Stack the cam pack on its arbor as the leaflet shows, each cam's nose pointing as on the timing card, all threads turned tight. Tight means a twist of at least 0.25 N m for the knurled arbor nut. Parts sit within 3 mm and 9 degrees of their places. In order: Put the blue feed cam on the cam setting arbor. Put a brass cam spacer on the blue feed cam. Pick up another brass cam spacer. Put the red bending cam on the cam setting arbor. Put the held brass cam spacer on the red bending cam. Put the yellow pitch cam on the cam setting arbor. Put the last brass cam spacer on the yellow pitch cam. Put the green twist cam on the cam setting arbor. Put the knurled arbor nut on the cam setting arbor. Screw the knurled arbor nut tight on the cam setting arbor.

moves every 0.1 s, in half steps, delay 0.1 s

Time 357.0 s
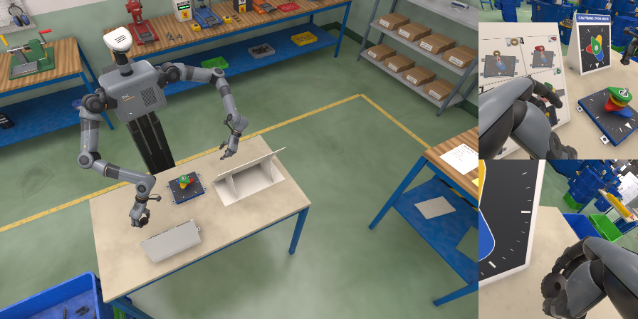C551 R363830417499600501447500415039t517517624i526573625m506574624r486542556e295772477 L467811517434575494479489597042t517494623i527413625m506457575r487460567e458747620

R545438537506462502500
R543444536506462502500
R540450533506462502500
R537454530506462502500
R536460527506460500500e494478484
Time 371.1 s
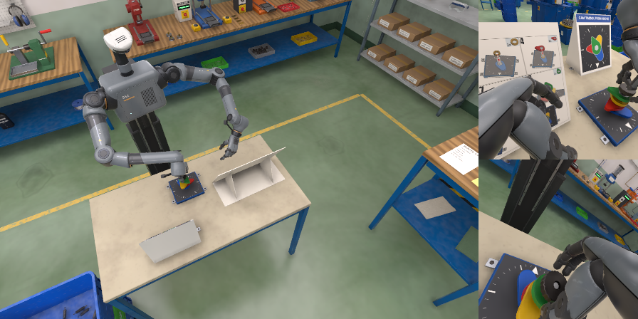C551 R409822483501600500466500594056t517510624i527583625m506583625r487540567e338750467 L467812517434575494479489597042t517494623i527413625m506457575r487460567e458747620

R500498500499392502500e574476533
R500498500499392502500e565468528
R500498500498394501500e553458518
R500498500498408501500e541452510
R498498499498426501500e528458504
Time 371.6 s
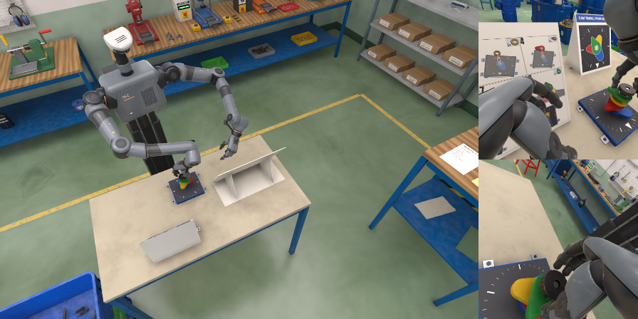C551 R409822483501600501405501532056t517510624i527583625m506583625r487540567e352743472 L467811517434575494479489597042t517494623i527413625m506457575r487460567e458747620

R498498499500456500500
R498500499500484500500
hold
hold
R502500501499504502500t500502500i500498500m500498500
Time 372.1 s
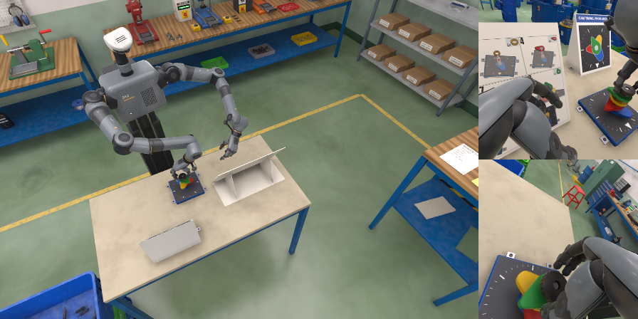C551 R408822483500600500400500496056t517510624i527583625m506583625r487540567e355738472 L467811517434575494479489597042t517494623i527413625m506457575r487460567e458747620

R502500501499506502500t500505500i500495500m500495500
Rt500505500m500495500
Rt500505500i500495500m500495500
Rt500504500i500495500m500495500
Rt500504500i500495500m500495500
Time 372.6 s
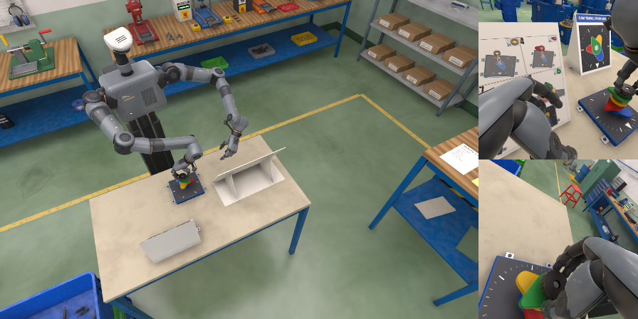C551 R409822483500600500400500499047t517515624i526578625m506578625r487540567e355738473 L467811517434575494479489597042t517494623i527413625m506457575r487460567e458747620

Rt500504500i500495500m500495500
R500500500500504500500t500503500i500498500m500498500
R500500500500524500500t501511498i500495499m500495498r500500498
R500500500500548500500t501519496i499491498m500491497r500500497
R500500500500572500500t502521496i499490498m500490497
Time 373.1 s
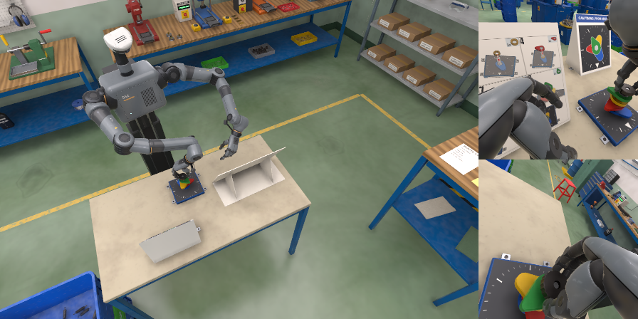C551 R409822483500600500401500511041t517517623i526575625m506574625r487540566e355739473 L467811517434575494479489597042t517494623i527413625m506457575r487460567e458747620

R500500500500592500500t502522496i499488498m500489497r500500497e472510483
R499498502500602500500r500500497
R499498502500604500500
R499500502500602500500r500500497e430510462
R499498502500602500500
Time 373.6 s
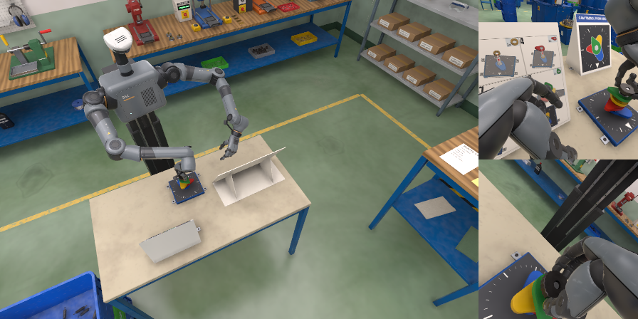C551 R409822483500600500454500589039t516518624i526574625m506573624r487540561e342743465 L467811516434575494479489597042t517494623i527413625m506457575r487460567e458747620

R499498502500602500500e411502463
R499500502500602500500t503522495r500501498
R499500502501604498500e406494472
R499500502501602498500
R499500502500594500500r500501499
